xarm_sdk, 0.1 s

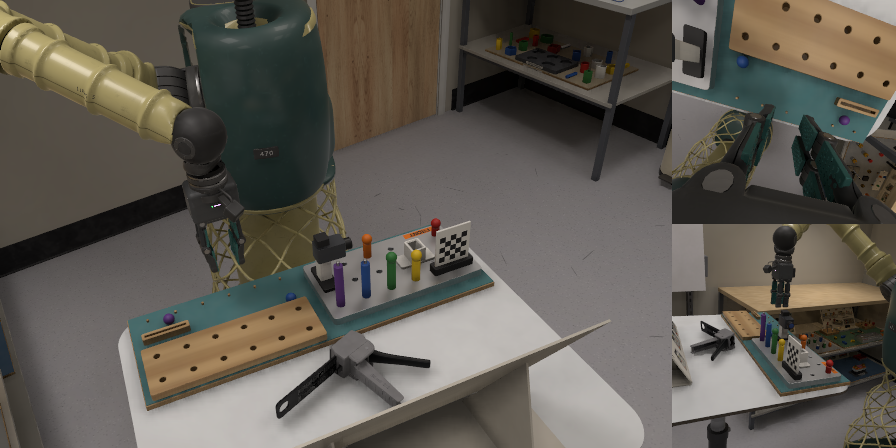R 642 -108 116, -1 0 -100, 22 -97 0, 34. Camera 1524 -30 785, -80 11 -59, 18 98 -6
arm.set_servo_cartesian([641.7, -108.5, 115.9, -179.7, 0.3, 13.0])
arm.set_gripper_position(262)

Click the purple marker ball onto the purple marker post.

arm.set_servo_cartesian([651.7, -159.1, 101.0, -180.1, 0.4, 12.9])
